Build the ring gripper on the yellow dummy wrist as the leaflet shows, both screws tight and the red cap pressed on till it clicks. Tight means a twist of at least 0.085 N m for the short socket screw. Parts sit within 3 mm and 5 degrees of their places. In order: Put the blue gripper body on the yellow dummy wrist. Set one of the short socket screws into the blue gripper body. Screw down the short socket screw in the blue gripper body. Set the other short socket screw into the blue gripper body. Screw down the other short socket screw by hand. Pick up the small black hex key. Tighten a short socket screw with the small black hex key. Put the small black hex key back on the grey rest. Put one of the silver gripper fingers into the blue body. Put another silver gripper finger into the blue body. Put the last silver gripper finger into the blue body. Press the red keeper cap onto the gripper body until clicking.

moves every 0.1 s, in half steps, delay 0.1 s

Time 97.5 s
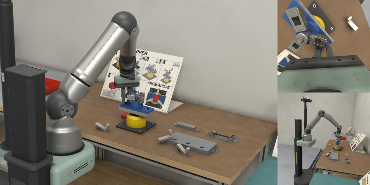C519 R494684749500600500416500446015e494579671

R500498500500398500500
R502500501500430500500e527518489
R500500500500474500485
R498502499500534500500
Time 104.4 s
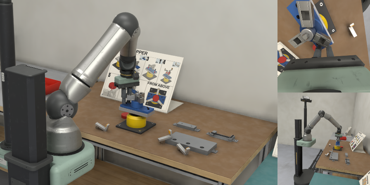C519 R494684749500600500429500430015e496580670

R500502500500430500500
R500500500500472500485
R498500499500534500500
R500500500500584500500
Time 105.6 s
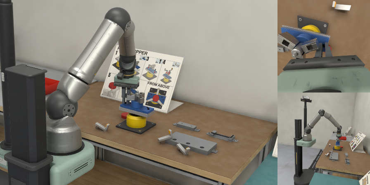C519 R494684748499600499406499533009e484574675

R503500503501466498506
R502500501500416500500
R501500498500396500500
R502500501500392500500e538518485
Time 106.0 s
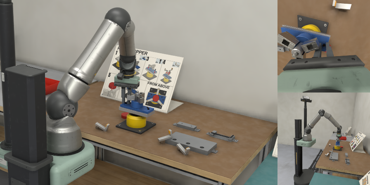C519 R494684749500600500401500515015e485575674

R500500500500390500500
R500500500500392500500
R500500500500392500500
R500502500502398501500e538524485
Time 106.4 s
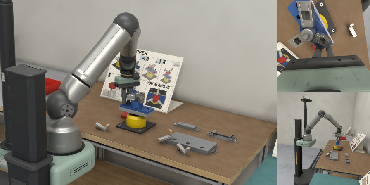C519 R494684749500600500422500437015e493579671

R500500500502430501500
R500500500501474498485
R500500500498534499500
R500502500500584500500
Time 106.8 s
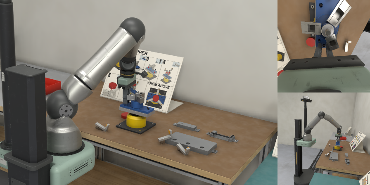C519 R494684749500600500460500408009e497581670

R500502500500606500500e468478511
R502502501500610500500
R502502501500608500500
R502502501500608500500
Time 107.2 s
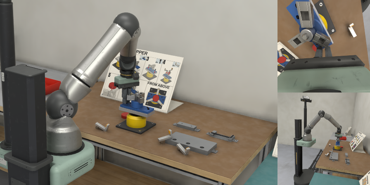C519 R494684749500600500407500464008e490576673

R502502501498610499500e467486515
R502502501498604499500
R504502501501572498500
R503502500500536500500
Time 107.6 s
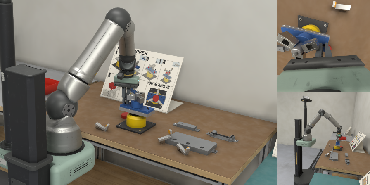C519 R494684749500600500405500532008e484574675

R503502500500514500500
hold
hold
R503502500500500500510
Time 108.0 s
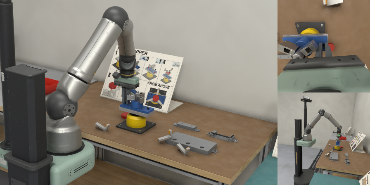C519 R494684749500600500412500547008e483573675

R503502500500500500507
hold
hold
hold
